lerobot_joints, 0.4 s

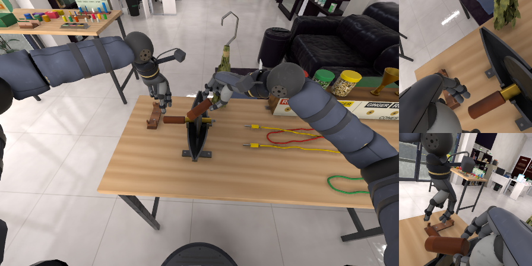R joints 57 38 -49 115 61 -59 37, 534 -23 249, 6 48 -88, 82 48 32, 14, tips 15 26 124, 16 64 126, 6 45 63, -10 43 56, -22 42 51. L joints 97 33 -98 85 87 -74 54, 590 132 175, -38 -8 -92, -92 0 38, 53, tips 15 -12 124, 23 -81 126, 6 -81 126, -10 -40 66, -21 -39 59. Torso joints 746. Base. Camera 127 1 587, 64 1 -77, 1 -100 0
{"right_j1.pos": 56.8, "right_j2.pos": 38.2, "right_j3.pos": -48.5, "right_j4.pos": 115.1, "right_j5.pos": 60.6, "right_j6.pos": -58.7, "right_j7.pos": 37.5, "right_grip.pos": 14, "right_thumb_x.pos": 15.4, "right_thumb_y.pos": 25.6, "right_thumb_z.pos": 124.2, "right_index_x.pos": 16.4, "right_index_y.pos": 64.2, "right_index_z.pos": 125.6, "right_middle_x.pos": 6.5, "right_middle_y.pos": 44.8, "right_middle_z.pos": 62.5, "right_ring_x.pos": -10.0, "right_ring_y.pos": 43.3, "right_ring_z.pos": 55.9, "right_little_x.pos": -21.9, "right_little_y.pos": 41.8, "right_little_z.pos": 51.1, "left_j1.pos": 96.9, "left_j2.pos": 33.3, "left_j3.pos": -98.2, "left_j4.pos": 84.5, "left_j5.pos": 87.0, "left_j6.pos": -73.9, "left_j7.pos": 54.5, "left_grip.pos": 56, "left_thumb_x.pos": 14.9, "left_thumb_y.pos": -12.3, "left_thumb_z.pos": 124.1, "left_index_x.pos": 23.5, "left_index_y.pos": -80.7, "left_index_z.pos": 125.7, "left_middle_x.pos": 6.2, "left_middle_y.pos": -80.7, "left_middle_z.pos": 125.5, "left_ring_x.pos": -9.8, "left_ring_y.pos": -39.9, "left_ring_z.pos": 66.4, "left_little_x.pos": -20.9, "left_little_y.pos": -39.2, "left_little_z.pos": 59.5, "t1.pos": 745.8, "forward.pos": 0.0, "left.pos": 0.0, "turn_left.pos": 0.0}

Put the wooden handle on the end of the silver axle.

{"right_j1.pos": 47.7, "right_j2.pos": 46.0, "right_j3.pos": -41.9, "right_j4.pos": 113.2, "right_j5.pos": 66.6, "right_j6.pos": -52.1, "right_j7.pos": 43.0, "right_grip.pos": 0, "right_thumb_x.pos": 17.3, "right_thumb_y.pos": 46.6, "right_thumb_z.pos": 118.2, "right_index_x.pos": 19.1, "right_index_y.pos": 43.0, "right_index_z.pos": 118.2, "right_middle_x.pos": 6.5, "right_middle_y.pos": 44.3, "right_middle_z.pos": 62.8, "right_ring_x.pos": -10.3, "right_ring_y.pos": 42.7, "right_ring_z.pos": 55.9, "right_little_x.pos": -21.5, "right_little_y.pos": 41.8, "right_little_z.pos": 51.2, "left_j1.pos": 93.4, "left_j2.pos": 27.8, "left_j3.pos": -99.8, "left_j4.pos": 83.1, "left_j5.pos": 83.7, "left_j6.pos": -70.6, "left_j7.pos": 59.5, "left_grip.pos": 56, "left_thumb_x.pos": 15.1, "left_thumb_y.pos": -12.5, "left_thumb_z.pos": 124.1, "left_index_x.pos": 23.4, "left_index_y.pos": -80.6, "left_index_z.pos": 125.8, "left_middle_x.pos": 6.1, "left_middle_y.pos": -80.8, "left_middle_z.pos": 125.5, "left_ring_x.pos": -9.9, "left_ring_y.pos": -40.0, "left_ring_z.pos": 65.8, "left_little_x.pos": -21.0, "left_little_y.pos": -39.2, "left_little_z.pos": 59.2, "t1.pos": 747.4, "forward.pos": 0.0, "left.pos": 0.0, "turn_left.pos": 0.0}
